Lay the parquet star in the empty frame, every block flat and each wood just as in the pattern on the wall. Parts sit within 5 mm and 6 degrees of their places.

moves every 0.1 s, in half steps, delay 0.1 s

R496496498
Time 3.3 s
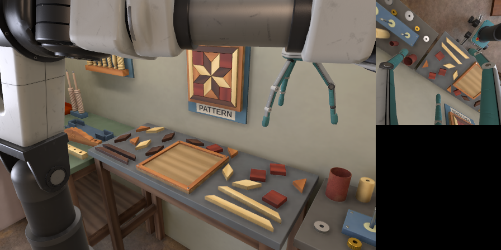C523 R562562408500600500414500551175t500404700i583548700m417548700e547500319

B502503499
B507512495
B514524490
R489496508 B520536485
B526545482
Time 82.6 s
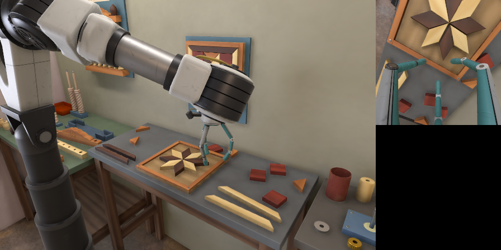C523 R517624460500600500562500578075t500456700i538522700m462522699e509534372

R605496391498512499500
R605496391498512499500
R602496392500512500500
R603498390501512498500
R602500392501512498500
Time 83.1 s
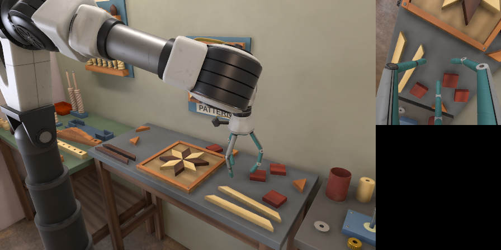C523 R537624439500600500568501573075t500456700i538522700m462522699e508523358

R601508395501512498500
R595514401500512500500
R580520416498512499500e499484490
R561520435498512499500
R539516458499510497500
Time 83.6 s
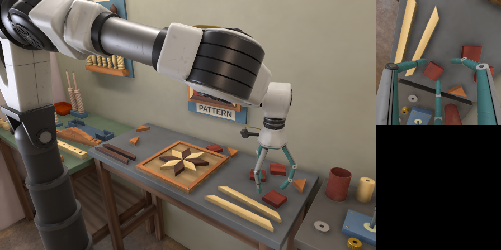C523 R556626420499600500574500567075t500456700i538522700m462522699e507517351

R521510475
R507504488501504498500
hold
hold
R497498501
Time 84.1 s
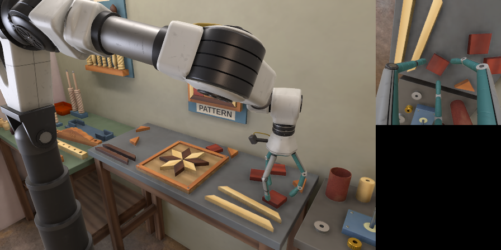C523 R560629416500600500577500564075t500456700i538522700m462522699e507516351

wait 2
R497506501
R497514501
R496522500
R496524500
R496520498
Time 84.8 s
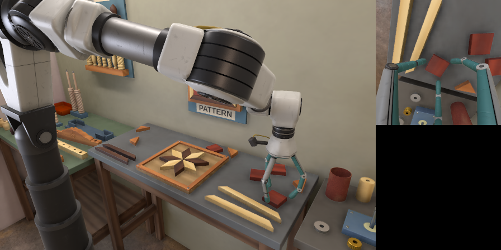C523 R560631416500600500577500564075t500456700i538522700m462522699e507517352

R498516499
hold
hold
hold
R496498500
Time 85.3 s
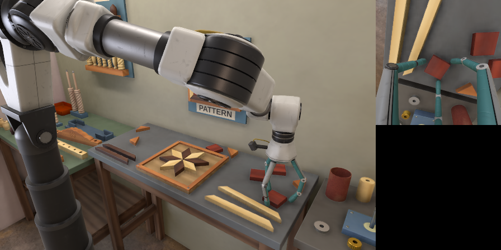C523 R560634416500600500577500564075t500456700i538522700m462522699e507519353

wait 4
R496496500
hold
hold
Rt500503500i498498500m502499500
R497494501t500505500i496497500m504498500
Rt500505500i496497500
Rt500505500i495498500m504498500
Rt500505500i495498500m504498500
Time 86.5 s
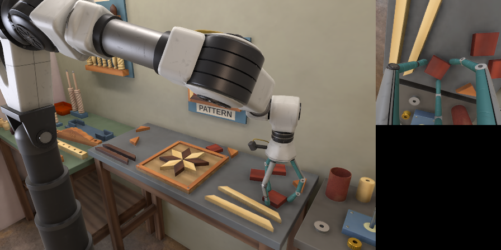C523 R560634416500600500577500564067t500461700i535520700m465520699e507519353

Ri496498500m504498500
Rt500503499i497498499
Rt500505498i493496498m507496498
hold
Rt500505499i492496498m509495498
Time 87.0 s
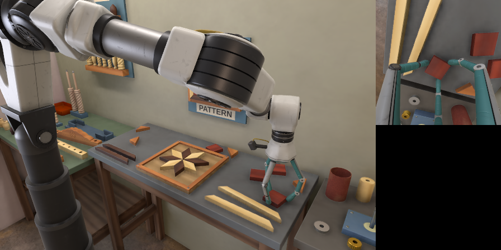C523 R560634416500600500577500564059t500466699i532518699m467519699e507519353

Rm508497499
Ri492497499
hold
R496492498i491497499m509497499
R496484500
R490466501500498500500
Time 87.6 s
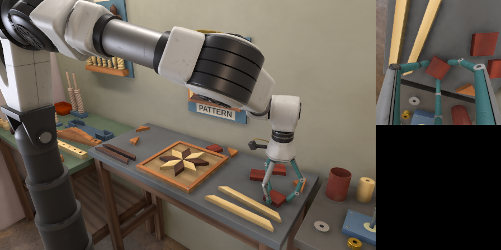C523 R560634416500600500577500564057t500467699i531517699m468518699e507519353

R480452507
R458442518500496500500
R436442529500494500500
R411454542500492500500t500503500i491498499m509498499
R391470550500492500500
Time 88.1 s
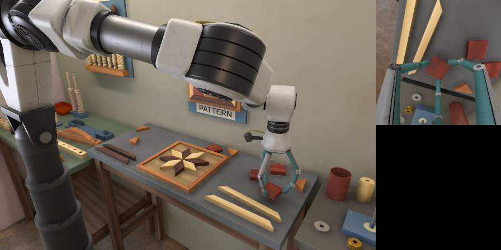C523 R555626418500600500576500566057t500467699i531518699m468518699e506514350

R378484556499492502500
R373492558499492502500t500502500
R370494559499492502500i491498498
R370496559500492500500
R369496560500492500500
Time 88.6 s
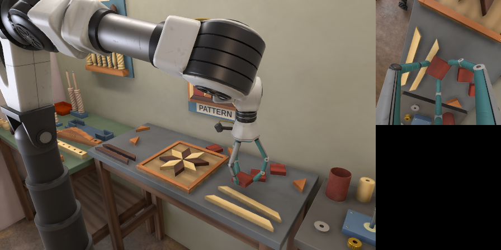C523 R534623429500600500572500570058t500467699i531518700m468519699e506514349

R370498559500492500500
R371498561502492501500
R372498560502492501500
R375500557502492501500e503548540
R382506554500492500500
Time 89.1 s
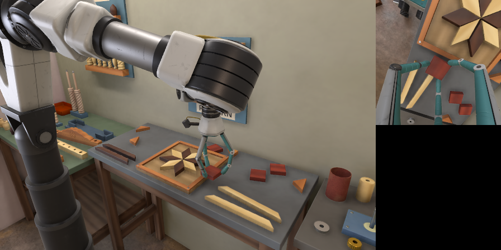C523 R509623440500600500568500573058t500467699i531518699m468519699e506522353

R400510546500492500500
R421514536500492500500
R448510524500492500500
R468508512
hold
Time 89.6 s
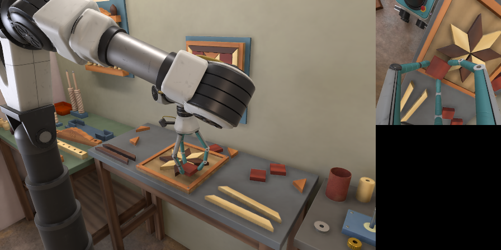C523 R491625449500600500564500577058t500467699i531518699m468519699e506532361

Rt500501500
hold
hold
R496504498
R494508494500498500500
R493512496
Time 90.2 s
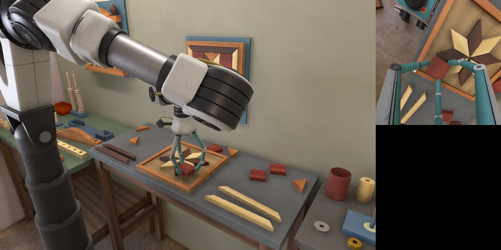C523 R489626450500600500563500578058t500467699i531518699m468519699e506533362

R494512499
R496508503
R497504505
R497500505
hold
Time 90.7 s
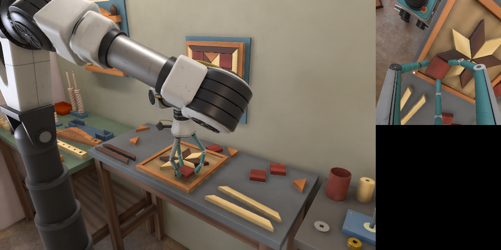C523 R489628450500600500562500578058t500467699i531518699m468519699e506534363

hold
R497498501
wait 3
R497498501i493499499m507498499
Rt500501500i498500500m502499500
R496498503t500499500i501500500m499500500
Rt500498500i501501500m499501500
R497492501t500497500i502501500m499501500
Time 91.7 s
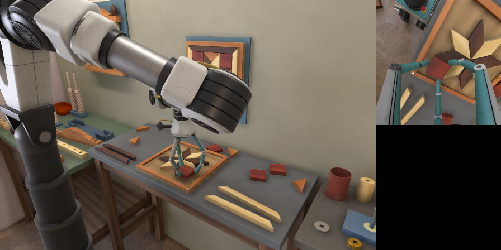C523 R489628450500600500562500578060t500466699i532519700m466519700e506535363

R498488499t500497500m498502500
R504478500t500491500i507504500m494504500
R518472501500502500500i505503500m495503500
R544472503i504502500m497501500
R571478507500504500500t500498500
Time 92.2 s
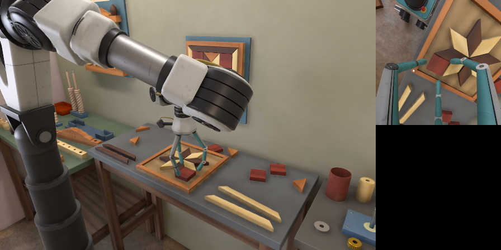C523 R490625450500600500563500578075t500457699i538522700m461523700e506534363

R602486510500504500500
R624492511500504500500
R642494512500504500500
R647496510501504498500
R651496512501504498500
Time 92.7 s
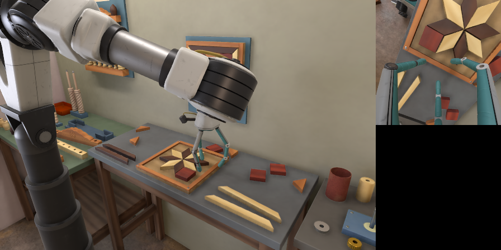C523 R512623452499600500564501576076t500456699i538522700m461522700e508530363

R649496511501504498500
R651496512501506498500
R649498511e513506551
R649498511501504498500e515506561
R649500511499504497500
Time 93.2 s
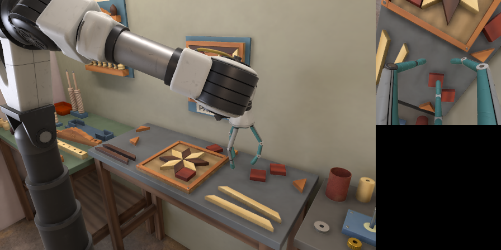C523 R542624454499600500567500574076t500456699i538522700m461522700e510530369

R645508511499504497500
R634514509499504497500
R612520509501504498500
R586520506501504498500
R554516505501504498500
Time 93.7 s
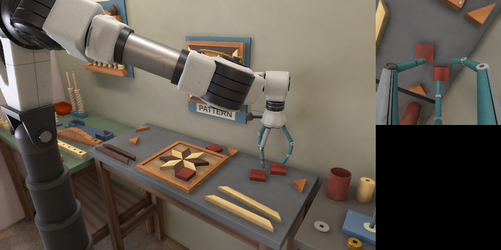C523 R568626456499600500569501573076t500456699i538522700m461522700e512532384

R529510502
R511504501499502497500
hold
hold
hold
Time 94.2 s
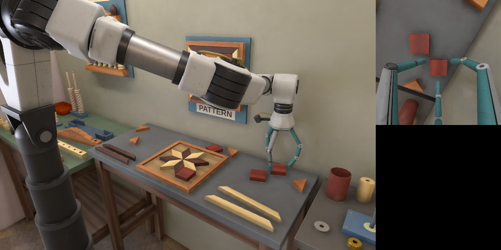C523 R574628457500600500570500572076t500456699i538522700m461522700e512534391

hold
R497506501
R498514499
R498522499
R496524498
R496520500
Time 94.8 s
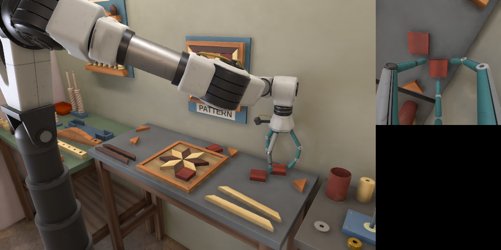C523 R574631457500600500570500572076t500456699i538522700m461522700e512535392

R496514498
R496508498
hold
hold
hold
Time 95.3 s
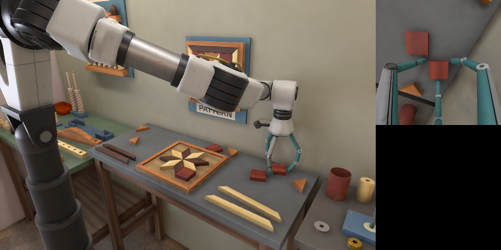C523 R574634457500600500570500571076t500456699i538522700m461522700e511536393

hold
Rt500505500i496497500m505497500
Rm509495500
Rt500505500i496497500m505498500
Rt500505500i495498500m505498500
Rt500505500i495498500
Ri495497499m506496499
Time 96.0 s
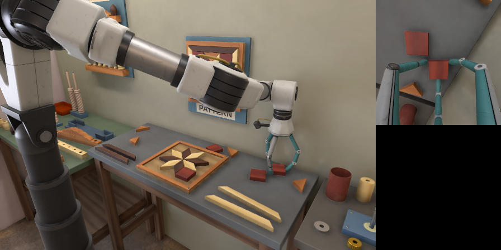C523 R574634457500600500570500572063t500462699i534519700m468519700e511536393

Rt500504499i493495498m508495498
Rt500504499
R497494501t500507499i493494499
R497488501
R492476502500496500500
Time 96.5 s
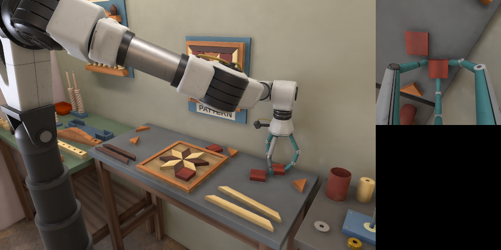C523 R574634457500600500570500572057t500463699i531519699m472516699e511536393

R484458505500488500500t500506499
R466446511500480500500
R442438523500470500500i494493499
R412446536500462500500e507480467
R387460548500458500500
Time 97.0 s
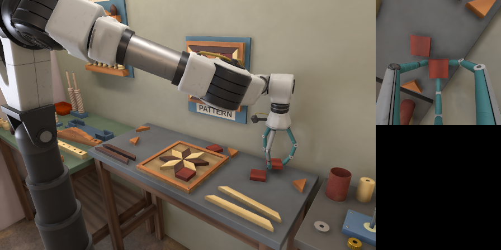C523 R571627459500600500563500577057t500464699i531519700m472517699e512534389

R367476555500458500500
R358486559499458502500
R354492563499458502500
R352496563501458503500i494493498m503497500
R352498563502458501500
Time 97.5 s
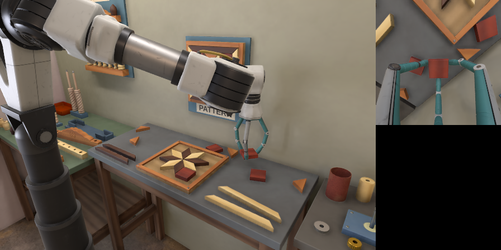C523 R547622469501600500540500592057t500464699i532518700m472517699e512533385

R352496563502458501500e495518527
R354496563500458500500e493520537
R354496563499456502500e493522546
R354498563499456502500e489526553
R354498563499456502500e486528559
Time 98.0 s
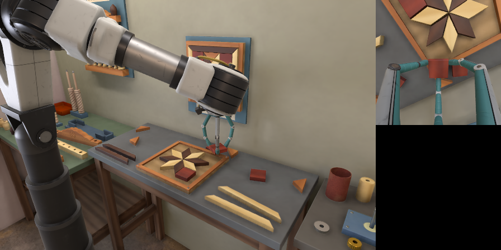C523 R519622481501600500512500599057t500464699i532518699m472516699e511537391

R355500562502458501500e484530562
R360502560502458501500
R375508553500458500500
R399512543500458500500
R427514529500462500500
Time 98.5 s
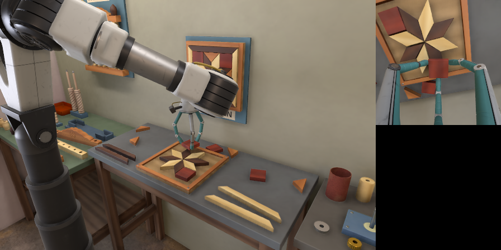C523 R492623494500600500483500599057t500464699i532518699m472516699e507543403

R456510517502470501500
R476506507502480501500
hold
R495498502500494500500
hold
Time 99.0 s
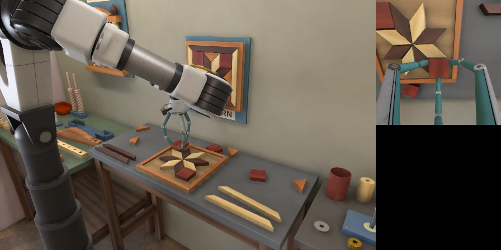C523 R483625497500600500465499594057t500464699i532518699m472516699e506546408

R497498501
hold
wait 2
R499502502500504500500
R503506504
R503510504500504500500
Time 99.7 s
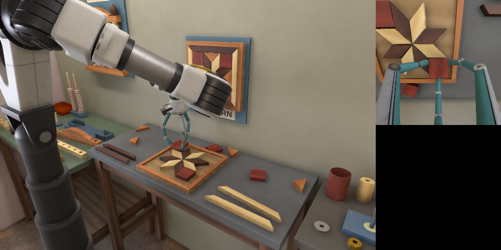C523 R483626498500600500464500593057t500464699i532518699m472516699e505546409

R502510501
R499508497
R498504492
hold
hold
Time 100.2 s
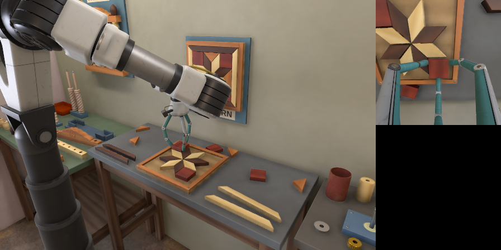C523 R484628498500600500466500594057t500464699i532518699m472516699e505546409

hold
hold
R498498499t500504499i495495499m502498500
Rt500501500i498498500m501499500
Rt500499500i501500500m499500500
R496498498t500499500i501501500m499501500
